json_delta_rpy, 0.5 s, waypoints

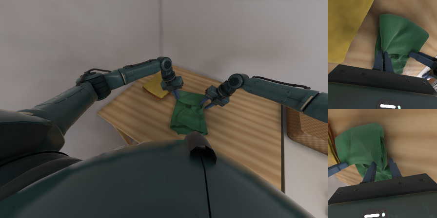R 538 -104 798, 4 41 -91, -8 -91 -41, 36. L 554 51 811, -3 -41 -91, -7 -91 41, 5. Base. Head 14 53. Camera 102 18 1277, 59 15 -79, 25 -97 0

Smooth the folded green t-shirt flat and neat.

{"right": {"position": {"x": 0.0, "y": 1.1, "z": 15.6}, "rotation": {"roll": -5.3, "pitch": 0.5, "yaw": -0.1}, "grip": 0.27}, "left": {"position": {"x": -0.7, "y": -1.3, "z": -1.0}, "grip": 0.06}, "base": {"forward": 0.1, "left": 0.1, "turn_left": 0.0}}
